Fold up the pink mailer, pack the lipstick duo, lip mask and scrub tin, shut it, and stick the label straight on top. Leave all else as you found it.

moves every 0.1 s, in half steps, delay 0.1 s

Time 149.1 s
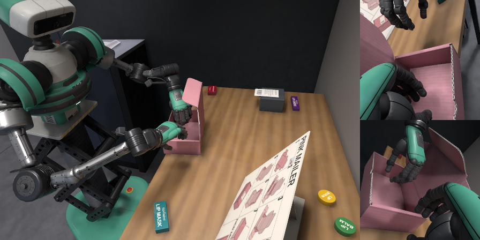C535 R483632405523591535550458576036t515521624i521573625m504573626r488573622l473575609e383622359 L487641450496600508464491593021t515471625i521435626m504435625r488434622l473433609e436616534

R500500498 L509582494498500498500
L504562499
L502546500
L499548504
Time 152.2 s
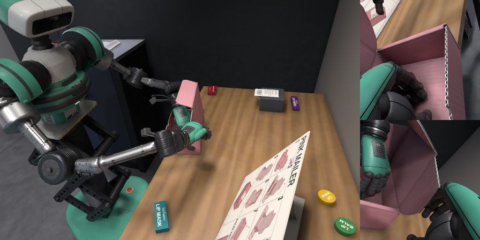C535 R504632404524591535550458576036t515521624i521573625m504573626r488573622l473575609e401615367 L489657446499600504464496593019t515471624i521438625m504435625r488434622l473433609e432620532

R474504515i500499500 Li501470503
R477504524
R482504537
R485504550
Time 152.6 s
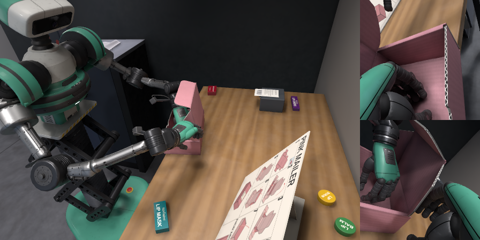C535 R496632408524591535550458575036t515521624i520572625m504573626r488573622l473575609e395619365 L489657446499600504464496593020t515471624i521438625m504435625r488434622l473433609e432620532

R487504561 Li501469502
R490504567i501503500
R495504573m501501500 Lm499489505
R503506572i500501500 Li501468502
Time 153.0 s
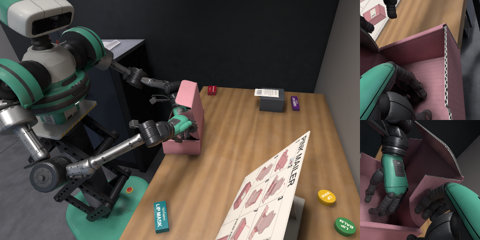C535 R492632418524591535551458575035t515521624i521572625m503571625r488573622l473575609e393622367 L489657446499600505464495593020t515471624i521438625m504435625r488434622l473433609e432620532

R516506561m501503500
R529504549500500500500m500501500
R537504528r500503500 Lm499490505
R539506510r500501500
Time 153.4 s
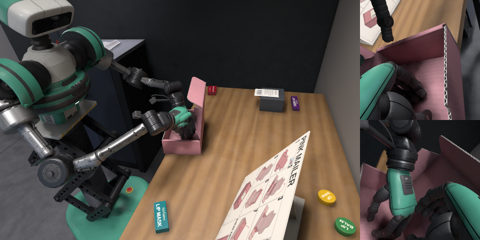C535 R493631432524591535550458575037t515521624i521573625m504573625r488572622l473574609e396623372 L489657446499600504464496593021t515471624i521436625m504434625r488434622l473433609e432620532

R531504500
Rl499502500 Lm499490505
hold
Rl498502500 Lm499490505
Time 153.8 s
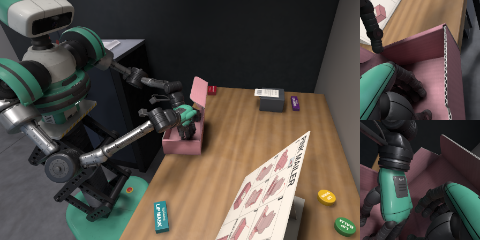C535 R497632433524591535550458575037t515521624i521573625m504573625r488573622l474574609e400622375 L489657446499600504464496593021t515471624i521435625m504435625r488434622l473433609e432620532

Rl498502500 Li502472502
Rl498502500
hold
R509506496l498502500 Li502473501
Li502474501
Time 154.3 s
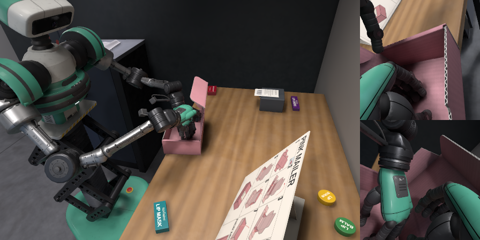C535 R497631433524591535550458575037t515521624i521573625m504573625r488573622l473575609e400622375 L489657446499600504464496593022t515471624i521434626m504435626r488434622l473433609e432620532

Lm499491504
hold
Li501476502
R505504495 Li501477502
R487504467 Li501478502
R463502431
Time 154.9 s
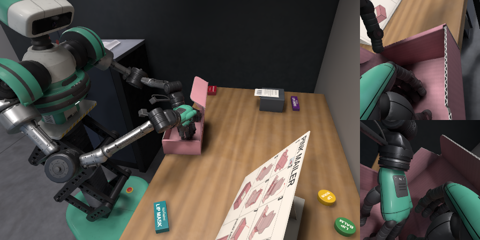C535 R497632433524591535550458575037t515521624i521573625m504573625r488573622l473576609e400622375 L489657446499600504464496593022t515471624i521433625m504435626r488434622l473433609e432620532

R446494409l498500501 L499548504i501479502
R438482407l499499501
R440478408l501499500 L499534504i501480502
R442482406l502499499 L499516506i501480503
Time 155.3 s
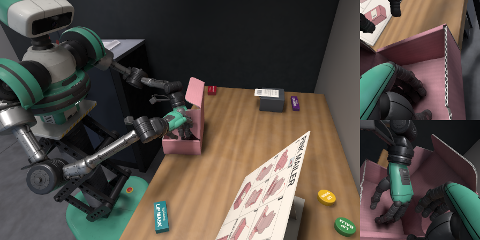C535 R486629418525590535550457575037t515521624i521573625m504573625r488573622l471576610e388623364 L489657446499600504464496593022t515471624i521434625m504436626r488434622l473433609e432620532

R442486404 L501504504507494504500i501482502m500491503
R442486404 L506494501502486498500
R459490434 L508494500496474491500i500492500m500495501
R479496471 L512494501489464485500i500504500m500498500
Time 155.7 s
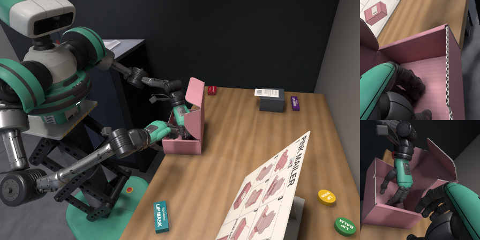C535 R476626401525590535550457575037t515521624i521573625m504573625r488573622l473575609e375621354 L489656447498600506462494592030t515471624i522422628m504430628r488434622l473433609e432620532

R495500497 L512496502485458483500i499516499m500506498
L514498503484458480500i499516498m500508497
L514500501484458480500i499511498
L513500499484458480500i500505499
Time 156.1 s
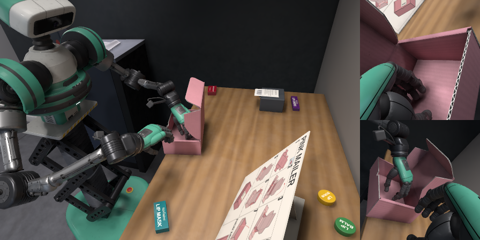C535 R472624395524591535550458575037t515521624i521573625m504573625r488573622l473575609e373620353 L493655447510599497437508577025t515471624i521430627m504432627r488434622l473433609e426624535

L511500498484458480500
L513500499484458480500
L512502501484456480500
L513502499484458480500
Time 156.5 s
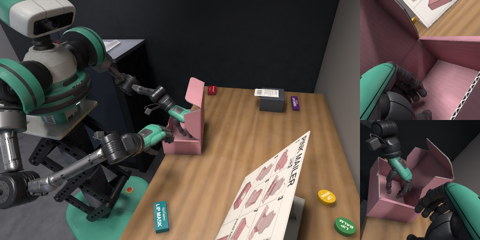C535 R472625395524591535550458575037t515521624i521573625m504573625r488573622l473575609e373620353 L496654446525596490420526554021t515471624i521435626m504435626r488434622l473433609e416631533

L517500497485462483500
L524500495489468485500
L536502493494480491500
L546504493
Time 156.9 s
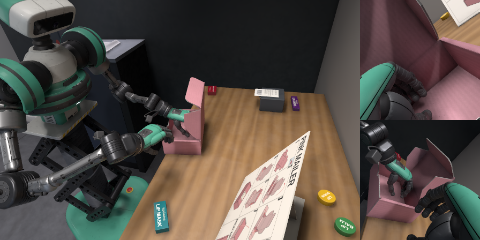C535 R472625395524591535550458575037t515521624i521573625m504573625r488573622l473575609e373620353 L500654446539591489413541527021t515471624i521435626m504435626r488434622l473433609e408637524

L553500493498498500500
L553500493
L553500493
L551500492
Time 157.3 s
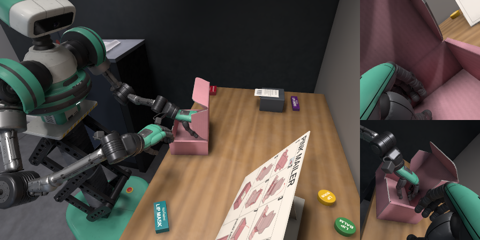C535 R472625395524591535550458575037t515521624i521573625m504573625r488573622l473575609e373620353 L511655444541591489412542523021t515471624i521435626m504435626r488434622l473433609e413636519

L529494496
L500488500
L487488503
hold
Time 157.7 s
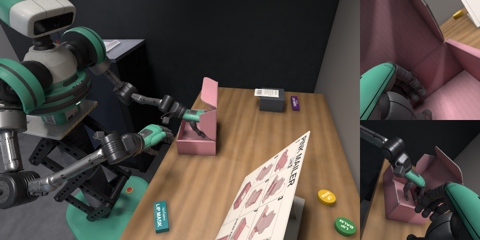C535 R472625395524591535550458575037t515521624i521573625m504573625r488573622l473575609e373620353 L517653443540591489412542523021t515471624i521435626m504435626r488434622l473433609e417634516

hold
L500502500
hold
hold
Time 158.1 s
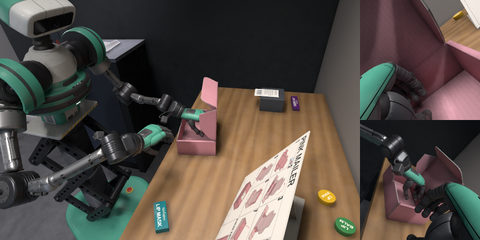C535 R472625395524591535550458575037t515521624i521573625m504573625r488573622l473575609e373620353 L516653444541591489412542523021t515471624i521435626m504435626r488434622l473433609e416635516

L498498502
R496498501 L496496501
R494498501 L496498501
hold
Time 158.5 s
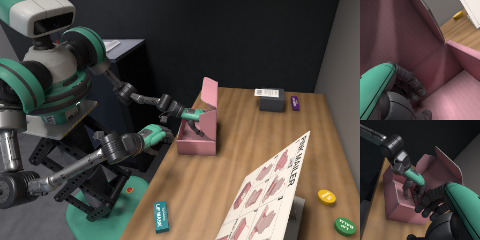C535 R472625395524591535550458575037t515521624i521573625m504573625r488573622l473575609e373620353 L515653444541591489412542523021t515471624i521435626m504435626r488434622l473433609e416635517

hold
L500498500
R500500500
R500474500 L483476503t500506500i500494500m500494500r500494500l500494500e500500510
R500430500 L456438507t500511500i500488500m500489500r500489500l500489500e494500521
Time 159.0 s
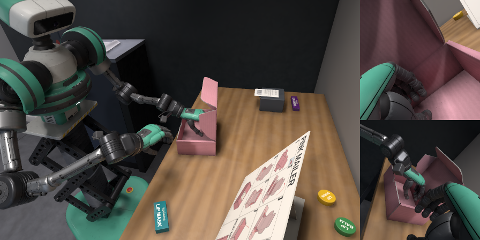C535 R471624395524591535551458575037t515521624i521573625m504573625r488573622l473575609e372620353 L515652444540591489412542523022t515472624i521435626m504435626r488434622l473432609e416635517

R500392500 L436408513502500500500t500516500i500484500m500485500r500486500l500486500
R498380500 L430400520504502503500t500517500i500483500m500484500r500484500l500483500
R498380500 L439402536506510511500t500516500i500484500m500484500r500485500
R500382500 L455408560511520525500r500489500l500494499
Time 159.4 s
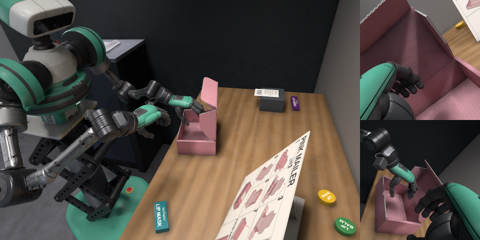C535 R471603395524591535550458575037t515521624i521573625m504573625r488573622l473575609e378614349 L502634447540591489412541524059t515490624i521415626m504416626r488416622l473412609e414635521

R502382500 L467410579515526534500l500496499
R502382502 L473412588517530536500t500502500
R500406500 L473412588517532536500
R500452500 L473412588516532538500
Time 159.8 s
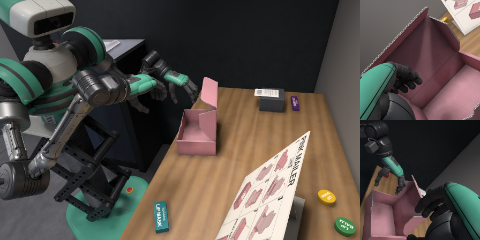C535 R471582395524591535550458575037t515521624i521573625m504573625r488573622l473575609e389604347 L495619461521598493411522541075t515498624i521408626m504408626r488408622l473409609e423628529

L477428571514526532500e558442526
L488460536e534462522
L498488512
hold
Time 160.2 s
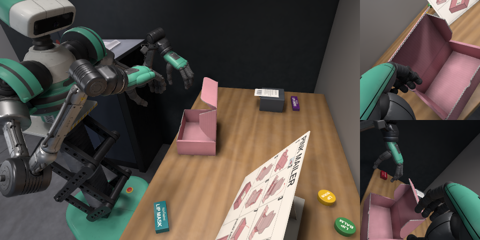C535 R471576395523591535550458575037t515521624i521573625m504573625r488573622l473575609e392601347 L490606474501600500418501557075t515498624i521408626m504408626r488408622l473408608e433618534

R498498500
hold
hold
B503501503
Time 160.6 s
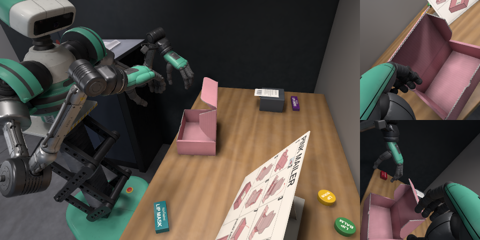C535 R471576395524591535550458575037t515521624i521573625m504573625r488573622l473575609e392601347 L490605475500600500418500557075t515498624i521408626m504408626r488408622l473408608e433618534

B507503507
B513505513
B518508518
B524510523
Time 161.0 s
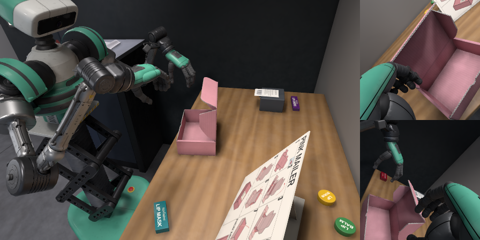C535 R476575398523590536548457577037t515521624i521573625m504573625r488573622l473575609e397601348 L493605478501600500416501555075t515498624i521408626m504408626r488408622l473408608e435618536

B528512527
B532514531
B535516535
B538517538
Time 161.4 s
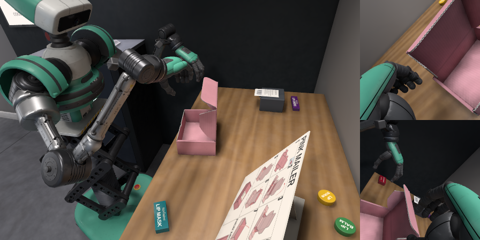C535 R493576410520591538542458580037t515521624i521573625m504573625r488573622l473575609e417601353 L504605491500600500412500548075t515498624i521408626m504408626r488408622l473408608e441618543

B540518540
B542518541
B542519542
B542519542
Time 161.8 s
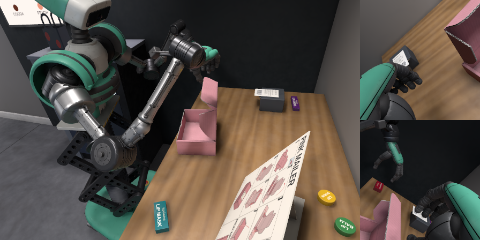C535 R516576429515591539532458585037t515521624i521573625m504573625r488573622l473575609e446601363 L517605511500600500407500537075t515498624i521408626m504408626r488408622l473408608e448618555

B541518541
B539517539
B537516537
B534515533
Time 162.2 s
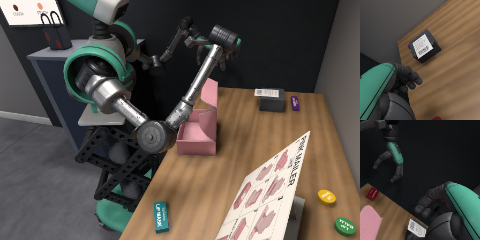C535 R534576448511591541524458587037t515521624i521573625m504573625r488573622l473575609e475601377 L527606530500600500404500528075t515498624i521408626m504408626r488408622l473408608e454618568

B531513530
B526512526
B521509521
B516507516
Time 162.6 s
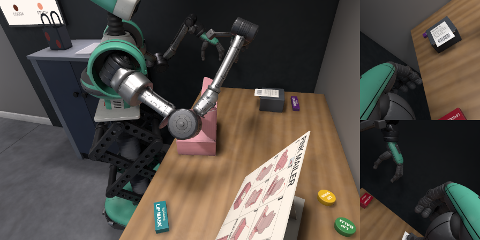C535 R549576466507591542516458589037t515521624i521573625m504573625r488573622l473575609e496601390 L534606546500600500402500519075t515498624i521408626m504408626r488408622l473408608e458618578

B511504511
B505502505
hold
hold
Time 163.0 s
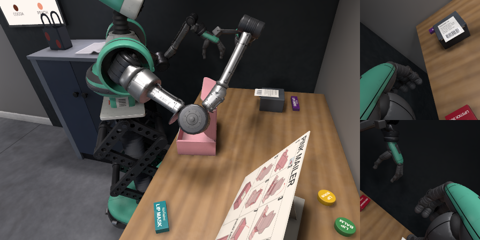C535 R554576473506591542513458590037t515521624i521573625m504573625r488573622l473575609e503601395 L536606553500600500401500516075t515498624i521408626m504408626r488408622l473408608e459618582

hold
hold
hold
hold
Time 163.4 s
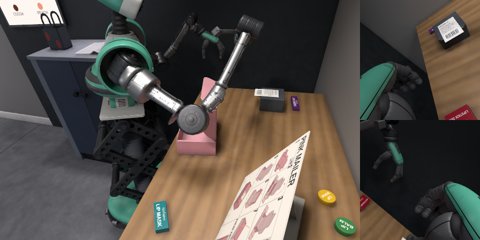C535 R553576473506591542513458590037t515521624i521573625m504573625r488573622l473575609e503601395 L536606553500600500401500516075t515498624i521408626m504408626r488408622l473408608e459618582

hold
L496548499
L496598499
L494626499
